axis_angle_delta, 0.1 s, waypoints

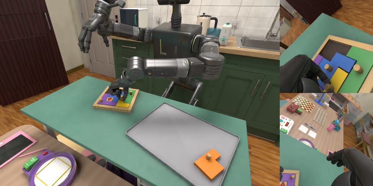R 603 -105 283, 0 0 -100, 100 0 0, 96, tips 15 -12 123, 21 106 124, 4 106 125, -13 107 122, -28 104 102. L 579 0 37, 2 -1 -100, -4 100 -1, 2, tips 15 -34 124, 16 -58 125, 7 -44 68, -10 -40 61, -20 -38 57. Camera 1000 467 460, -65 -54 -53, -63 77 0

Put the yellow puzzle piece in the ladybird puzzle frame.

right position: 0.0 0.0 0.0
left position: -0.1 0.1 -0.2; rotation: -0.06 0.99 0.15 0.9; gripper: 0.1; thumb: 0.0 0.0 0.0; index: 0.0 0.0 0.0; middle: 0.0 0.0 0.0; ring: 0.0 0.0 0.0; little: 0.0 -0.1 -0.1
